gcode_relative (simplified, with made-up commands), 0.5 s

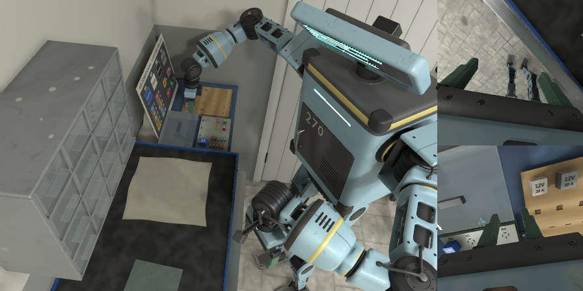R 307 -583 70, -1 1 -100, -50 -86 0, 40. L 415 208 251, 0 0 -100, 0 -100 0, 110. Base. Camera 727 544 1098, -31 -61 -73, -91 41 5

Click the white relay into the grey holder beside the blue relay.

T1 G91 G1 X-7.3 Y-61.3 Z-20.2
